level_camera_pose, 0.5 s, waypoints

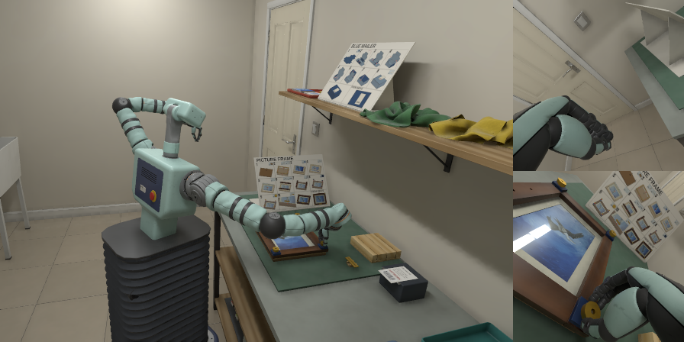R 322 738 1262, 0 100 -1, -9 1 100, 19, tips 12 23 104, 20 55 105, 5 56 104. L -316 479 1883, 1 100 0, -76 1 -65, 0, tips 12 -36 104, 20 -41 105, 6 -43 105. Base. Camera 1635, 2 33 95, 100 -5 0
R580684565500600499491501600019t500500500i500500500m500500500 L421620721501600500424501435000t500500500i500500500m500500500 B500500500

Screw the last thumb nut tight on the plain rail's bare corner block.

R580684566499600499580501561004t502509498i500497499m500497499 Lt500497499i499502500m500502499
